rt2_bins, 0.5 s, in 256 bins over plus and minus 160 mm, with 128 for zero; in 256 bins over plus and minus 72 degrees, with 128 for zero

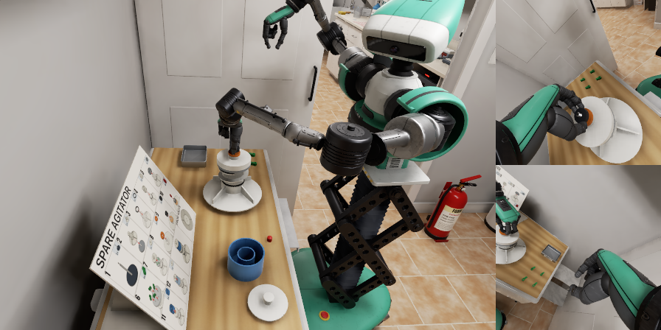R 364 -290 465, 0 0 -100, 100 0 0, 7, tips 15 31 124, 15 62 125, 6 44 75, -10 40 66, -21 39 59. L 510 21 213, 0 2 -100, 8 100 2, 22, tips 14 -28 124, 24 -66 126, 6 -64 125, -10 -40 61, -21 -39 55. Base. Camera 570 923 751, -10 -83 -56, -99 8 6

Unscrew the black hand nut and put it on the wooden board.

0 128 128 128 128 128 128 235 128 128 128 128 128 128 128 128 128 128 128 128 128 128 128 128 128 129 127 128 211 235 128 128 128 128 128 128 128 128 128 128 127 125 127 127 126 128 128 128
